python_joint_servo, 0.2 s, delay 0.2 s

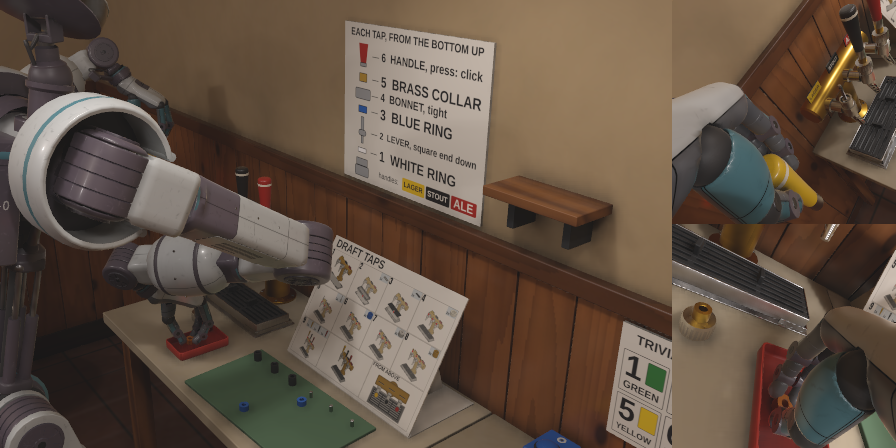R joints 73 5 -114 112 27 -112 141, 384 143 28, 5 -2 -100, 90 -44 6, 9, tips 21 43 153, 34 72 154, 9 73 155. L joints 27 70 8 101 93 -84 -31, 575 544 407, 0 1 -100, -73 68 0, 20, tips 22 -34 153, 33 -75 155, 9 -74 154. Torso joints 542. Camera -506 -1230 947, 66 65 -37, 70 -71 0
right.servo_j([1.266, 0.079, -1.989, 1.952, 0.470, -1.959, 2.456])
right.gripper.move(0.009)
right.move_thumb(0.021, 0.043, 0.153)
right.move_index(0.034, 0.072, 0.154)
right.move_middle(0.009, 0.073, 0.155)
left.servo_j([0.471, 1.224, 0.139, 1.766, 1.629, -1.459, -0.540])
left.gripper.move(0.020)
left.move_thumb(0.022, -0.034, 0.153)
left.move_index(0.033, -0.075, 0.155)
left.move_middle(0.009, -0.074, 0.154)
torso.move(0.542)

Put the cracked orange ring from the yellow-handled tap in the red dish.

right.servo_j([1.267, 0.077, -1.994, 1.949, 0.471, -1.954, 2.460])
right.gripper.move(0.012)
right.move_thumb(0.021, 0.041, 0.153)
right.move_middle(0.009, 0.074, 0.155)
left.gripper.move(0.005)
left.move_thumb(0.024, -0.058, 0.146)
left.move_index(0.031, -0.059, 0.149)
left.move_middle(0.009, -0.066, 0.151)
